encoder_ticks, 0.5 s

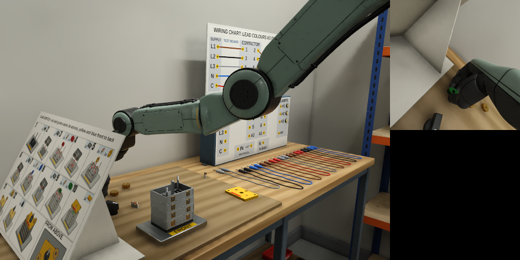R joints -38 36 45 -3 -44 6, 643 449 31, -1 0 -100, 83 56 0, 13, tips 20 38 148, 30 71 150, 8 70 149, -13 48 75. Torso joints 796. Base. Camera -262 517 399, 91 -37 -19, -38 -93 2
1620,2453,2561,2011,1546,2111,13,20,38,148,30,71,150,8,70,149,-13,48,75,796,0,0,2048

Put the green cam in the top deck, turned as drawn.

1620,2440,2624,2013,1498,2108,0,20,49,146,30,66,148,7,65,147,-13,50,69,796,0,0,2048
